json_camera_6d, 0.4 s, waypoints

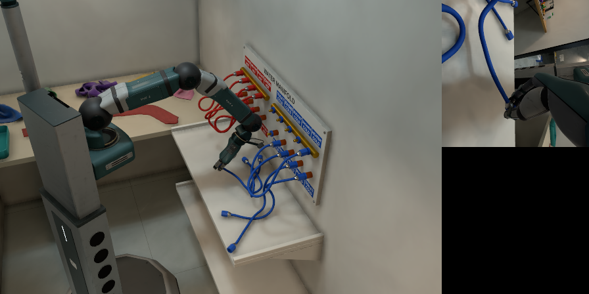R 0 78 1920, -35 48 80, -57 57 -59, 15, tips 14 30 127, 21 60 127, 4 60 128. Base. Camera 2046, 0 -81 -59
{"arm": {"position": [0.000, 0.078, 1.920], "rotation": [0.745, 0.663, -0.071, -0.566, 0.572, -0.594], "gripper": 0.015, "thumb": [0.014, 0.030, 0.127], "index": [0.021, 0.060, 0.127], "middle": [0.004, 0.060, 0.128]}, "base": [0.000, 0.000, 0.000]}

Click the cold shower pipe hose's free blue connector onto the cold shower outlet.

{"arm": {"position": [0.006, 0.089, 1.916], "rotation": [0.832, 0.446, 0.331, -0.263, 0.841, -0.472], "gripper": 0.000, "thumb": [0.016, 0.060, 0.117], "index": [0.020, 0.045, 0.123], "middle": [0.005, 0.045, 0.123]}, "base": [0.000, 0.000, 0.000]}
